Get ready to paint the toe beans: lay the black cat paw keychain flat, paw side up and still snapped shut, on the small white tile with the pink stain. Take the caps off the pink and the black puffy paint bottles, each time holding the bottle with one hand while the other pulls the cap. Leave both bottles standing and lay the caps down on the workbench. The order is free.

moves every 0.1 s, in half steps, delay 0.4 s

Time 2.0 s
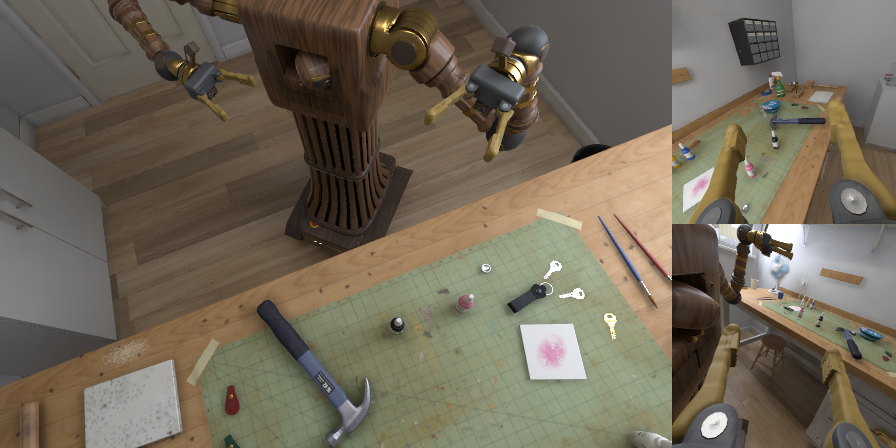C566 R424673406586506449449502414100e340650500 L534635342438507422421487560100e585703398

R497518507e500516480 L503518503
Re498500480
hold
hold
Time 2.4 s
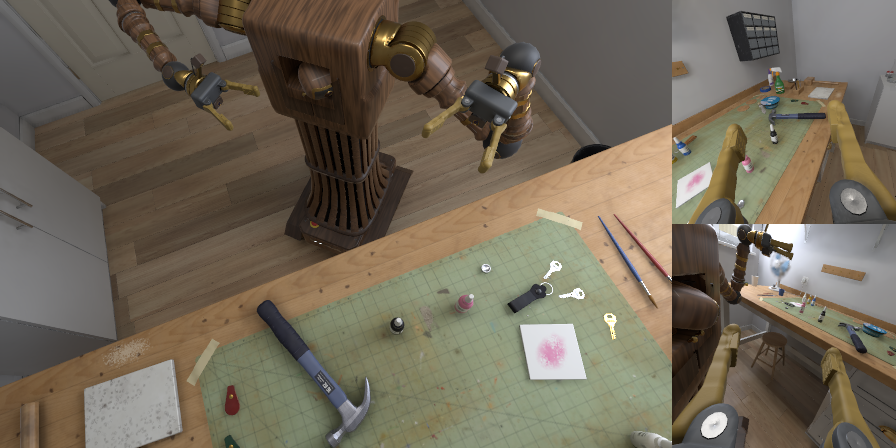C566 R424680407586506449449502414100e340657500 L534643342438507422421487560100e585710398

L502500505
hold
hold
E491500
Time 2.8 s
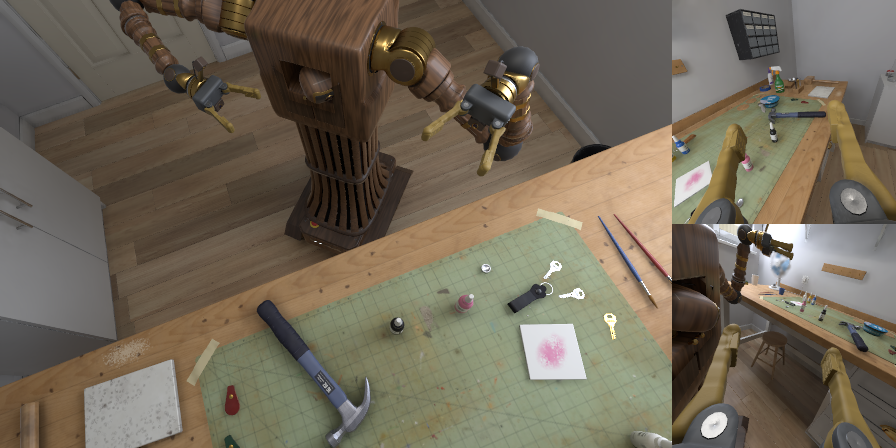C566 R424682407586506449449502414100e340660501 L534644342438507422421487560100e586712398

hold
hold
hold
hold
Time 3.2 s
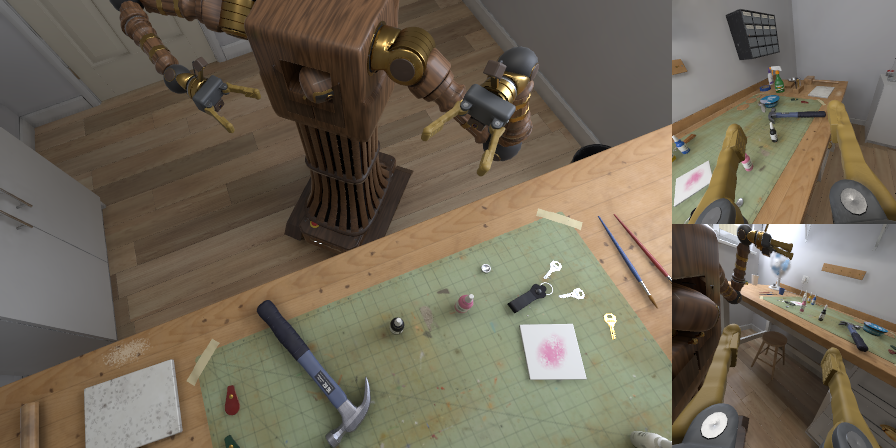C566 R424682407586506449449502414100e340660501 L534644342438507422421487560100e586712398

hold
R498498506
R494500498500502504500
R485502479501508509500
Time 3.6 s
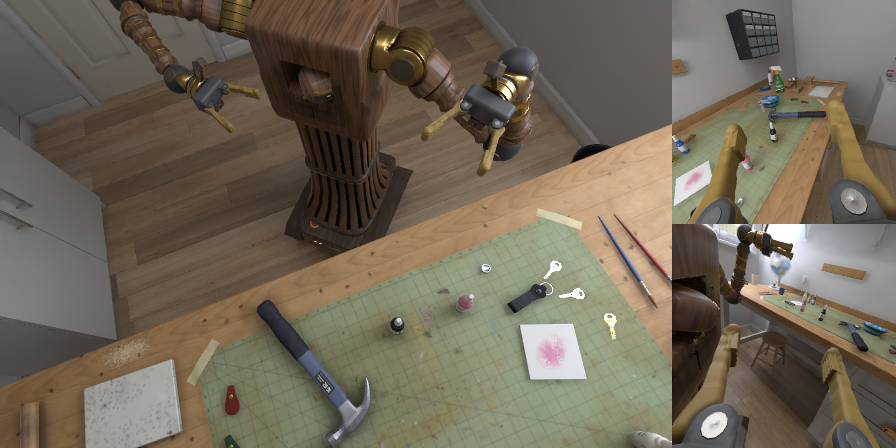C566 R424682407586506449449502414100e340660501 L534644342438507422421487560100e586712398

R471504454499514513500
R455506424497522518500
R442504396497528525500
R431498370494532532500
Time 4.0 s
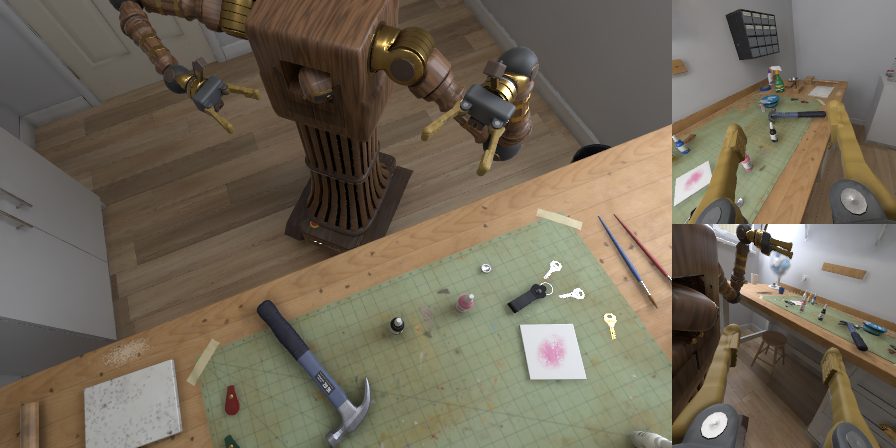C566 R424682406585507448448502415100e340660500 L534644342438507422421487560100e586712398

R425488346492538536500
R424474328489542539500
R430460313488544541500
R444446304486544540500
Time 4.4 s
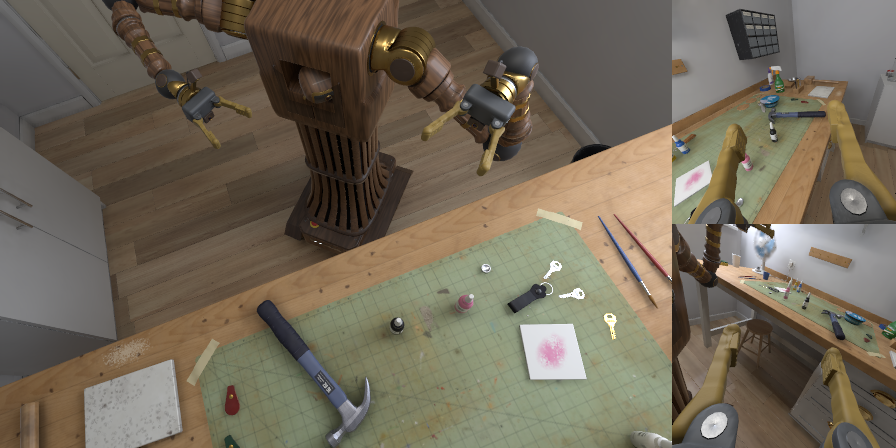C566 R416683392577515438438494422100e339655494 L534644342439507421421487560100e586712398

R465432301488544536500e558454332
R493426306490542530500e569472325
R523428318495540524500e582488324
R552436336502536516500e594504327
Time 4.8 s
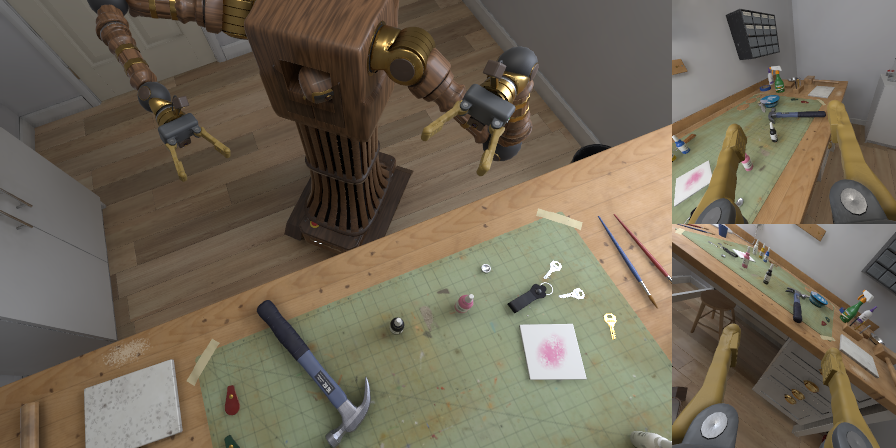C566 R402678358554527420425473440100e343643472 L534644342439507421421487560100e586712398

R577448354508530507500e607518332
R600466378514526501500e616530342
R618486403524520494500e625540354
R633506430530514488500e629546370
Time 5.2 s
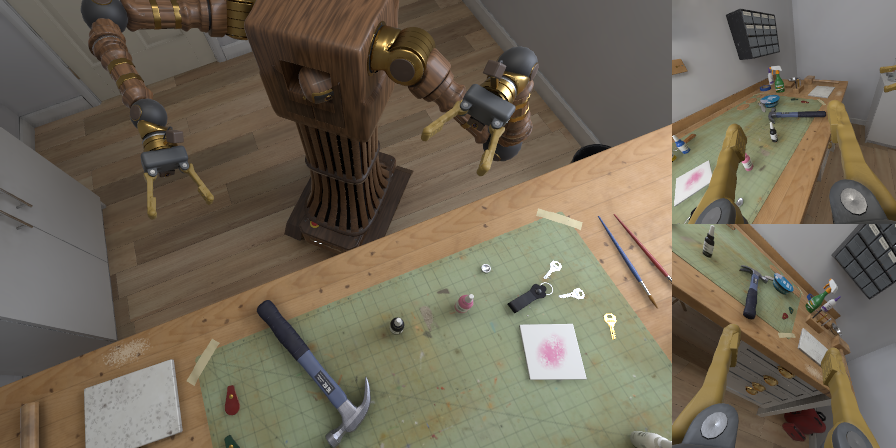C566 R403667326530531410419459459100e354638447 L534644342439507421421487560100e586712398

R642526455536506484500e628554387
R646540478541500484500e628556404
R643548498542494482500e620560419
R635550512542490482500e611560436
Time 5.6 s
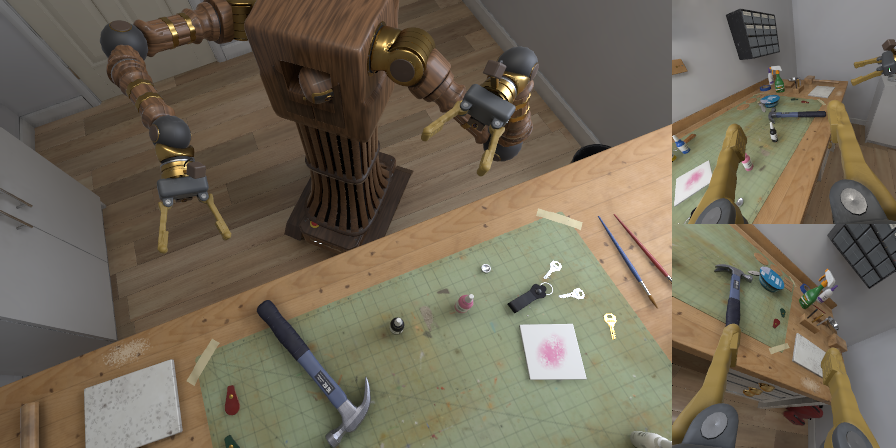C566 R418662309520540410414462465100e367640429 L534644342439507421421487560100e586712398

R622548524538488481500e598556448
R605542529533488483500e586548461
R583534529527490487500e574540471
R559524525519492490500
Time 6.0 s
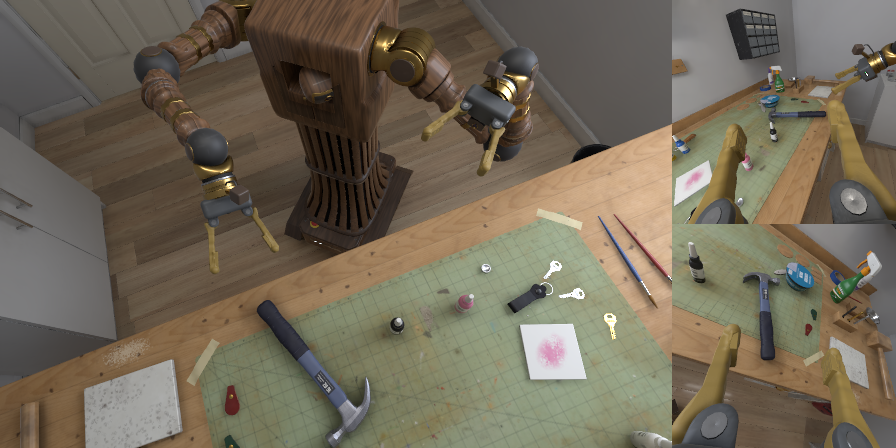C566 R441669304524557422412480458100e386646414 L534644342439507421421487560100e586712398

R533514520511494494500
R516504513
hold
hold
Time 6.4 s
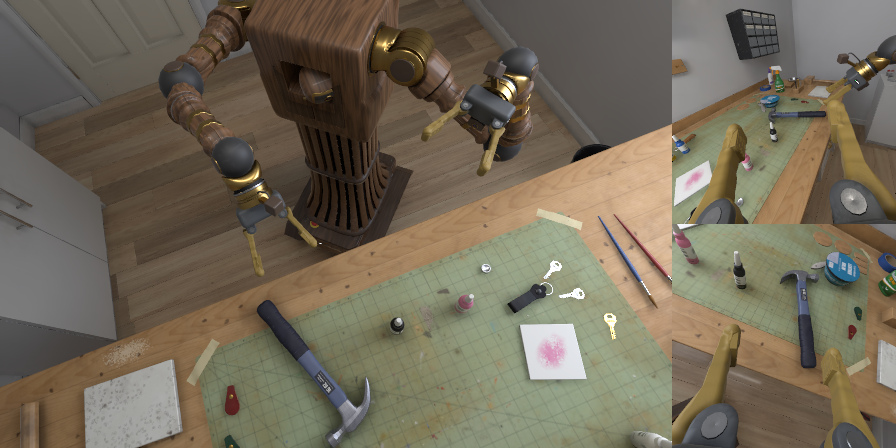C566 R459676307535569436414498450100e400652408 L534644342439507421421487560100e586712398

hold
hold
hold
R501498509
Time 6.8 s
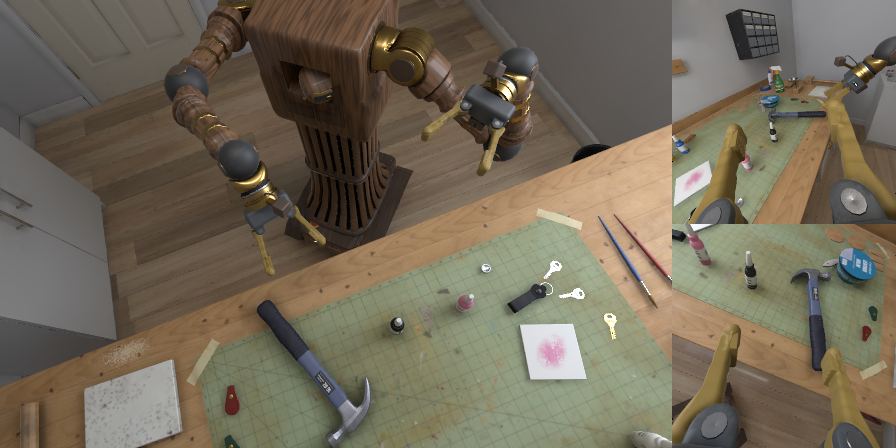C566 R461677308538569439415500448100e401653407 L534644342438507422421487560100e586712398

hold
R501496509
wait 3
L519508490504502495496
L540522475509506488488
L568542454515510478500
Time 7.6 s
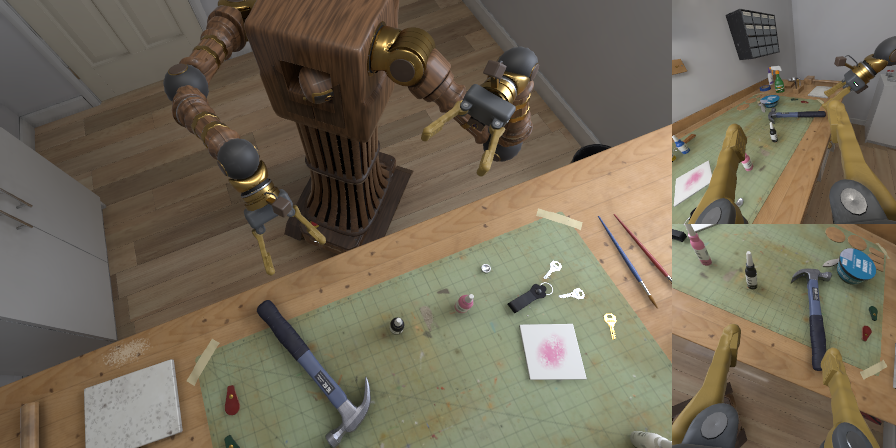C566 R461677308538569439414500448100e401652407 L534644342438507422421487560100e586712398

L590556436522512472491
L605566425526514467500
L613572422527514463491
L616574419528516462500
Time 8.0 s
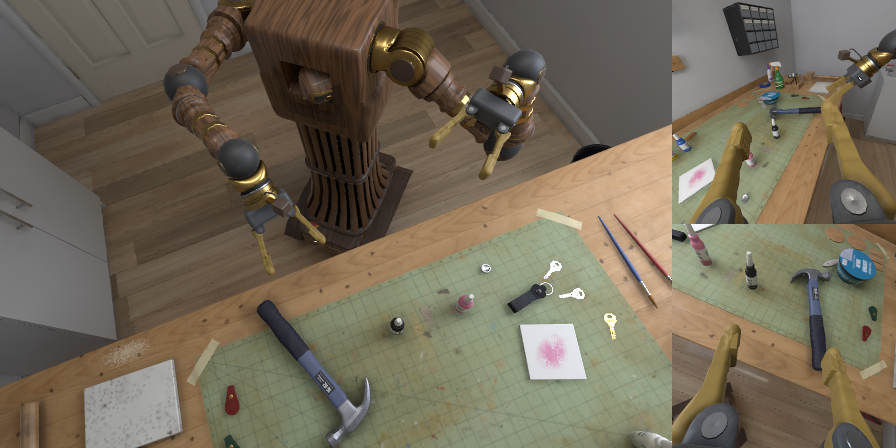C566 R461677308538569439414500448100e401652407 L539648338437514424422489562088e587712398

L618574420528516462491
L617576417528514462500e540386490
L613578420528514462493e542364497
L604588421527514463500e536344501
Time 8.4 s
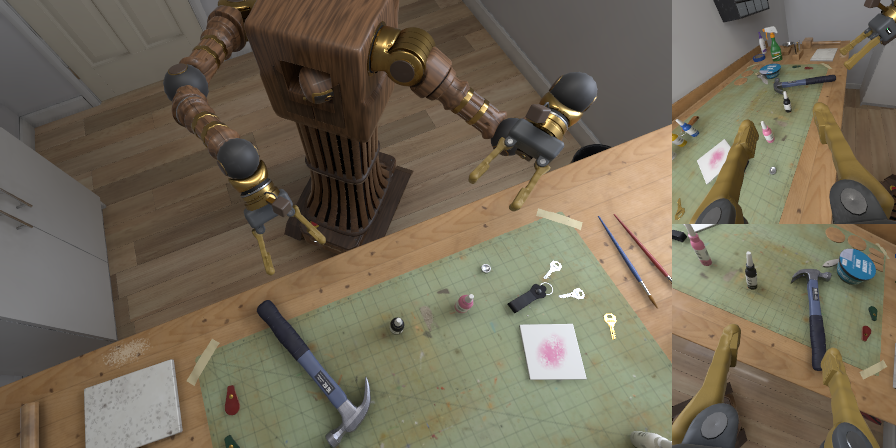C566 R461677308538569438414500448100e401652407 L557659324436538433427494568070e591705399

L592598425525512465497e521336489
L565608429518508471500
L538610437513504477500
L514596454506502485500e479424460
